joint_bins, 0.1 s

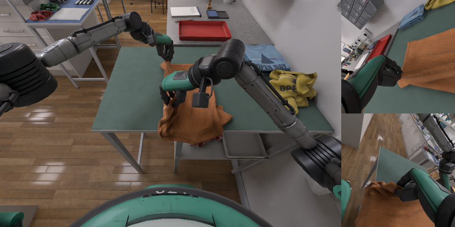R joints 38 32 -40 127 56 -83 -1, 377 -5 988, 2 4 -100, 42 91 4, 0, tips 14 42 123, 17 58 126, 4 55 125, -13 48 122, -27 50 110. L joints 83 20 -83 54 100 -45 -30, 660 19 957, 8 -11 -99, -57 81 -13, 0, tips 16 -50 121, 22 -59 126, 5 -51 123, -13 -50 122, -27 -52 109. Torso joints 298. Base. Head 0 52. Camera 105 0 1341, 56 0 -83, 0 -100 0

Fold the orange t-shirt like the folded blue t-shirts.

124 133 131 130 129 131 127 0 128 128 128 128 128 128 128 128 128 128 128 128 128 128 128 127 126 128 127 127 130 129 0 128 128 128 128 128 128 128 128 128 128 128 128 128 128 128 128 128 128 128 128 128
